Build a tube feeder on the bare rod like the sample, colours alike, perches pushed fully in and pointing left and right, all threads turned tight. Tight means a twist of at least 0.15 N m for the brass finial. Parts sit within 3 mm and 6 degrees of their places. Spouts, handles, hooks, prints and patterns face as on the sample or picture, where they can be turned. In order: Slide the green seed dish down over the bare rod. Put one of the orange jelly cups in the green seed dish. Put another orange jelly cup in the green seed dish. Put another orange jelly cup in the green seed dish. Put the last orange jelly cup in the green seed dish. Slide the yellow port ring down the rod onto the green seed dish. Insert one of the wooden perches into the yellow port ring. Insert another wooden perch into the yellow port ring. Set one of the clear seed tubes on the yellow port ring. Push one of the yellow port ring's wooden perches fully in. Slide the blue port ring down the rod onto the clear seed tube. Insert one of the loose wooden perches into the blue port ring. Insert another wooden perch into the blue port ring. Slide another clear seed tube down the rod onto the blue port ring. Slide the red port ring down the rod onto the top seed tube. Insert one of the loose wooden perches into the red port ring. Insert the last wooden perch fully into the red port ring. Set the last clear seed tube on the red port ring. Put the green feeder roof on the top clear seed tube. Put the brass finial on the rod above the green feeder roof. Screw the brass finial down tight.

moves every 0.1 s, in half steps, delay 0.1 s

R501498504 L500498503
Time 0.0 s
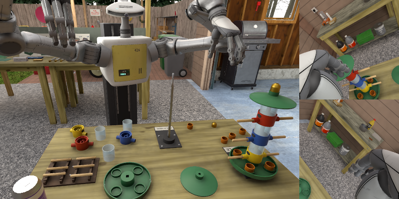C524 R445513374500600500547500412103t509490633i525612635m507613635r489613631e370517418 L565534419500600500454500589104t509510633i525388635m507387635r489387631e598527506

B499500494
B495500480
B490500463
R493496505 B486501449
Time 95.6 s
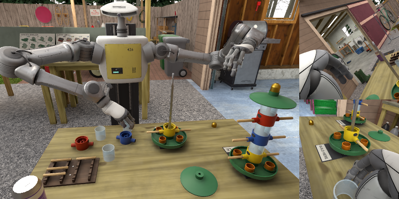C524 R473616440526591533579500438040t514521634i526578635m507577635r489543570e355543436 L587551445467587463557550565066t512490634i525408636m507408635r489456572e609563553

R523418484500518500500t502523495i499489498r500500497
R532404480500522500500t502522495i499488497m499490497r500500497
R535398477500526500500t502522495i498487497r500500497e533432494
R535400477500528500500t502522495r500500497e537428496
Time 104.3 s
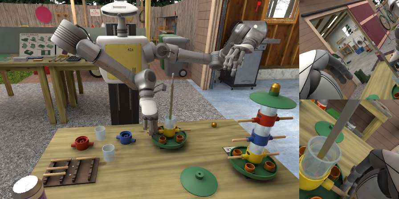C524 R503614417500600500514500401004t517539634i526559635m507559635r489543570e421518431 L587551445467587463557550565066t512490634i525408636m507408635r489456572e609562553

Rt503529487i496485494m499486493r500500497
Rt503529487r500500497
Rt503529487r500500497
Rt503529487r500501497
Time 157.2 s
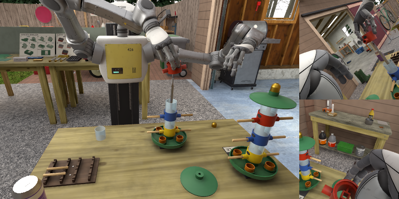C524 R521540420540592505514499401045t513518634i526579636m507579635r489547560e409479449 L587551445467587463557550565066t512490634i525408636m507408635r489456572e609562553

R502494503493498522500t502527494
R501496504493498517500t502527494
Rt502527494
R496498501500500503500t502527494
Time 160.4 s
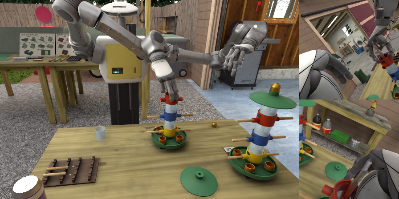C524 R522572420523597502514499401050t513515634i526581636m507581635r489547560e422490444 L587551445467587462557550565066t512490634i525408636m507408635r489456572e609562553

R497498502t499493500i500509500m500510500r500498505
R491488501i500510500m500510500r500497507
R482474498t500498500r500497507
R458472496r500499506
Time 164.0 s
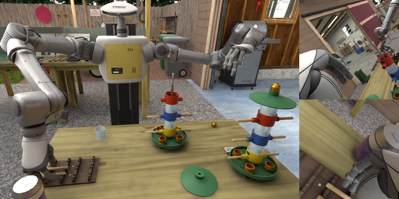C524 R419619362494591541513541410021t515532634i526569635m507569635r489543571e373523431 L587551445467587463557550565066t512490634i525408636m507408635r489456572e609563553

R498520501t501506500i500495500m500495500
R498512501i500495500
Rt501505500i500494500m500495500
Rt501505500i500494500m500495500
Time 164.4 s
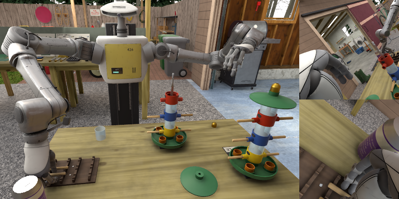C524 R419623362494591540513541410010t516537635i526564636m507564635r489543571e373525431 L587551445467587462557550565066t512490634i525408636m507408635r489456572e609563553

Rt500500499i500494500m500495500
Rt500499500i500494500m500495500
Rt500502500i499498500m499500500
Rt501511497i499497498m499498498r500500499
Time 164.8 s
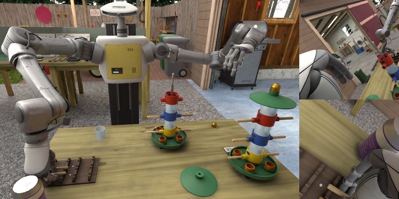C524 R420623362494591540513541410007t516536635i526558636m507560636r489543571e373525431 L587551445467587463557550565066t512490634i525408636m507408635r489456572e609563553

R498496504t502520494i498495497m499495497r500500497
R498478504t503523492i498491496m500491496r500500497
R505458507t502520493i497490496r500500497
R528448526494500499500t502519493i497489496r500500497e502456510
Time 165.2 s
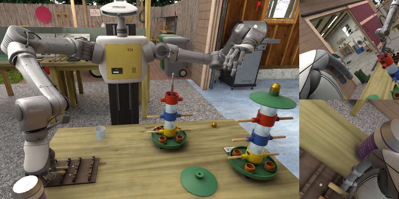C524 R420618363494591540513541410003t517540634i526560636m507560635r489543568e372523432 L587551445467587463557550565066t512490634i525408636m507408635r489456572e609563553

R555446547489500498500t502519493r500500497
R568444558487500499500t502519493r500500497
R573446561489500498500t502519493r500501497
R574450563488500496500t502520493r500501497
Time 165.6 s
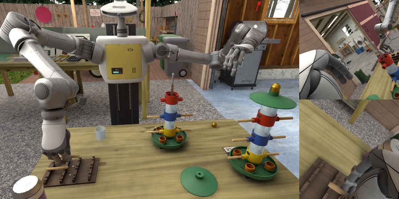C524 R434607373495595532513532406003t517540634i525560636m507560635r489544564e373510435 L587551445467587463557550565066t512490634i525408636m507408635r489456572e609563553

R573450561488500496500t502520493r500501497e521456512
R571448562488500496500t501520493r500501498e528456512
R572448564489500498500t501519493e531462510
R574450563489500498500t501519493r500502499e535466507
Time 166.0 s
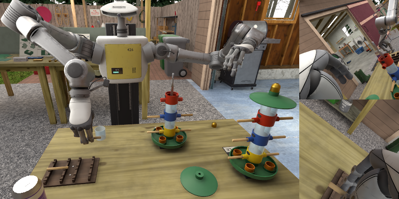C524 R451596386497598522514522403003t517540634i525560636m507560635r489545561e377500438 L587551445467587463557550565066t512490634i525408636m507408635r489456572e609563553

R573450561488500496500t501519493e540466508
R574450563488500496500t501519493e544466510
R574448563489500498500t501519493e550466511
R573448561489498498500t501519493e555466512
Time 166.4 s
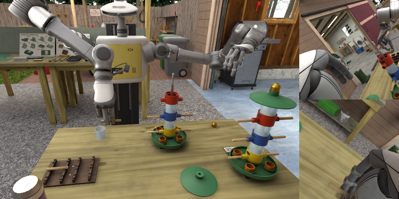C524 R470583400498599511514511402003t517540634i525560636m507560635r489547560e386492441 L587551445467587463557550565066t512490634i525408636m507408635r489456572e609563553

R573448561489500498500t501519493e559466515
R573450561488500496500t501519493e564466518
R573456561488500496500t501519493
R572472550492500499500t501519493i499490496
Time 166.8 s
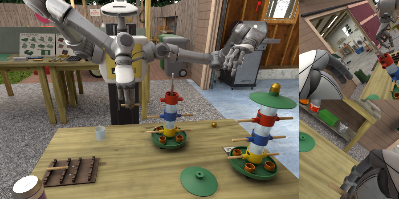C524 R484575412500600502514502401003t517540634i525560636m507560635r489547560e399484445 L587551445467587463557550565066t512490634i525408636m507408635r489456572e609562553

R567490533496500501500t501519493
R563504519t501519492m499491495
R550512511t501519492e556512500
R527508508t501520492e533508501
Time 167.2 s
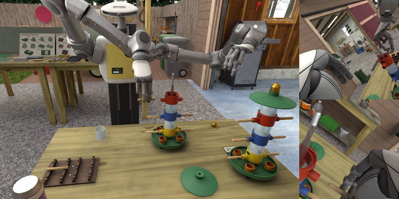C524 R498575416499600500514500401003t517540634i526559635m507559635r489547560e413484446 L587552445467587463557550565066t512490634i525408636m507408635r489456572e609562553

Rt501520493e512504499
R497498502t501520493
R496500501499500498500t501520493
Rt501520493
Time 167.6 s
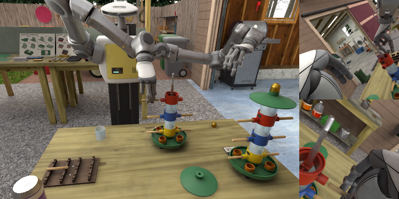C524 R499575417500600500514500401003t517540634i526559635m507559635r489547560e414485446 L587551445467587462557550565066t512490634i525408636m507408635r489456572e609562553

Rt501520493
Rt501520493
R498496501500500497500t501520493
R503496500501502494500t501520493
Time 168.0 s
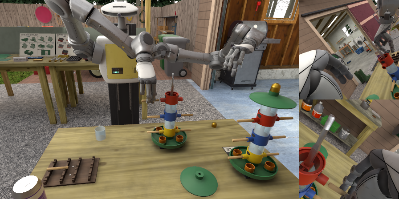C524 R500575416501600500514500401003t517540634i526559635m507559635r489547560e414485446 L587551445467587462557550565066t512490634i525408636m507408635r489456572e609562553

R507498503t501520493
R512498504t501520492
R515498504t501520492
R515498504t501520492
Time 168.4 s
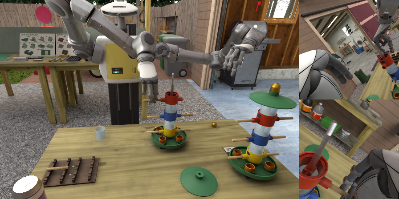C524 R503575417502600500513500401003t517539634i526559635m507559635r489547560e416485446 L587551445467587463557550565066t512490634i525408636m507408635r489456572e609562553

R509498506500500500500t501520493m499492496
Rt501520493
Rt501520493
Rt501520493
R504496502t501524490i497490496m499490495
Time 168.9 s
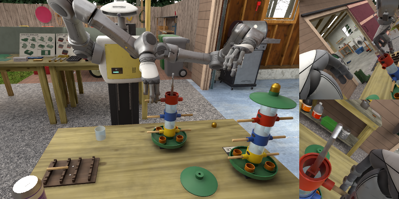C524 R503575417502600500513500401003t517539634i526559635m507559635r489547560e417486446 L587551445467587463557550565066t512490634i525408636m507408635r489456572e609562553

R510496503t502530487i496487495m499487494
R513498505t503530486i496486494m499487493
R519498506t503531486m498486493
R521496505t503530486i497485494
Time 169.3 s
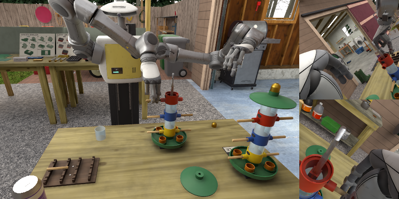C524 R505575417502600500513500401003t517540634i525559635m507559635r489547560e419486446 L587551445467587463557550565066t512490634i525408636m507408635r489456572e609562553

R513496505t502530486
Rt502531486m500487493
Rt502531486
Rt502531486
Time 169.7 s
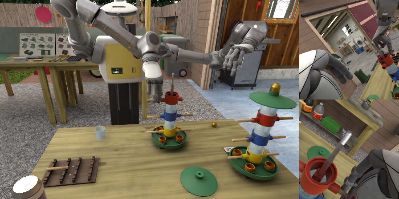C524 R506575417501600500513500401003t517540634i524559636m507559635r489547560e420486446 L586551445467587463557550565066t512490634i525408636m507408635r489456572e609562553

Rt502531486
R501498502t502531486e504498502
R498498501499498498500t502531486
Rt502531486
R498498501500498500500t501523490i499489495m499490495
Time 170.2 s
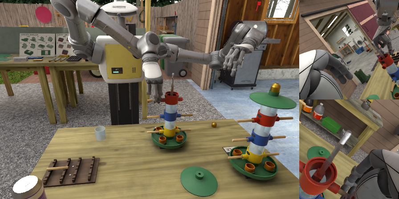C524 R506575417502600500513500401003t517540634i524559636m507559635r489547560e420486446 L587551445467587462557550565066t512490634i525408636m507408635r489456572e609562553

Rt500508498i500496499m499497499
R498498501t500499500i499500500m500501500
Ri499501500
R497498502
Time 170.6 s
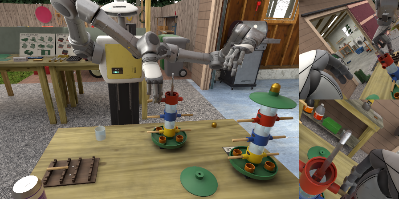C524 R506575417501600500514500401006t516538635i524560636m507560635r489547560e420486446 L587551445467587462557550565066t512490634i525408636m507408635r489456572e609562553

Rt500500499i500501500m500501500
Rt500498500i500503500m500503500
Rt499494500i500509500m500508500r500499503
Rt499494500r500499506
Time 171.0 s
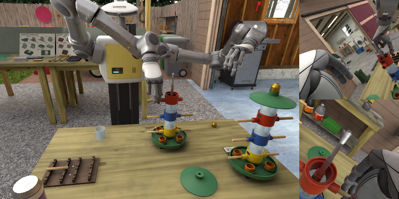C524 R506575417502600500514500401016t516534634i524566636m508566635r489546562e419486446 L587551445467587462557550565066t512490634i525408636m507408635r489456572e609562553

Rt499497500i501505500r500499506
R497498502r500499506
Rm499501500r500498505
hold
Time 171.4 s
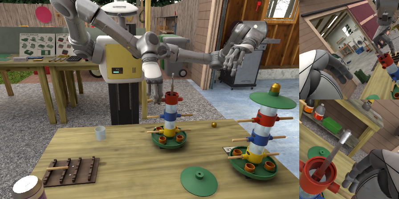C524 R506575417502600500514500401021t515532634i525569636m507569635r489544569e419486446 L587551445467587462557550565066t512490634i525408636m507408635r489456572e609562553

Rr500499502
hold
R493488500
R487472499
R466464497
